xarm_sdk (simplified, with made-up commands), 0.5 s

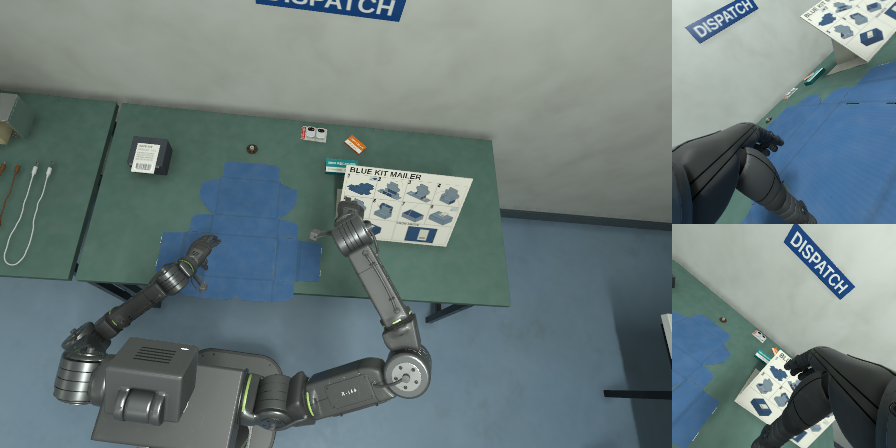R 508 -297 1242, 0 0 -100, 100 0 0, 81, tips 13 -10 103, 18 89 104, 3 90 105, -11 90 102, -24 88 86. L 476 80 871, 24 -15 -96, -94 22 -27, 81, tips 13 10 103, 18 -89 104, 3 -90 105, -11 -90 102, -24 -88 86. Base. Camera 110 -216 2227, 37 -7 -93, 12 -98 12
right.set_servo_cartesian([508.3, -297.2, 1242.0, -179.9, -0.1, 90.0])
right.set_gripper_position(850)
right.move_thumb(12.5, -10.3, 103.3)
right.move_index(17.8, 89.0, 104.3)
right.move_middle(3.3, 89.6, 105.3)
right.move_ring(-10.6, 89.9, 102.2)
right.move_little(-23.7, 87.8, 85.8)
left.set_servo_cartesian([476.2, 80.5, 870.9, -164.2, -4.7, -104.5])
left.set_gripper_position(850)
left.move_thumb(12.7, 10.4, 103.3)
left.move_index(17.7, -89.1, 104.2)
left.move_middle(3.3, -89.6, 105.2)
left.move_ring(-10.5, -90.1, 102.1)
left.move_little(-23.7, -87.9, 85.7)
base.move(0.0, 0.0, 0.0)

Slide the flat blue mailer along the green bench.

right.set_servo_cartesian([508.3, -297.3, 1242.1, -180.0, 0.0, 90.0])
left.set_servo_cartesian([460.9, 129.1, 860.4, -162.2, 0.0, -97.9])
